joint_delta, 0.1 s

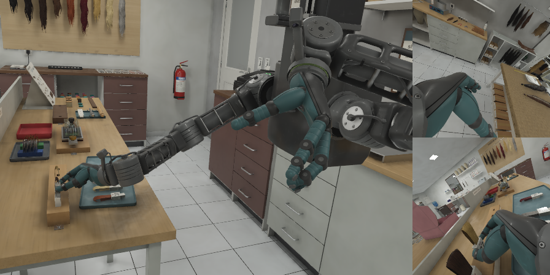R joints 54 14 -66 70 -17 -89 161, 738 -155 73, 88 0 -47, 1 -100 3, 14, tips 17 26 124, 15 64 125, 6 44 64, -10 42 57. L joints 17 100 12 131 -113 101 -16, 453 456 380, 81 1 -59, 25 -91 33, 96, tips 15 12 123, 21 -106 124, 4 -106 125, -13 -107 122. Torso joints 537. Base. Camera 692 826 512, -36 -89 -28, -93 36 8

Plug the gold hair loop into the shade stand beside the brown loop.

R496498499496498503504486t498510498i501491498m500500500r500501499 L502499499500499501499500 B500500500
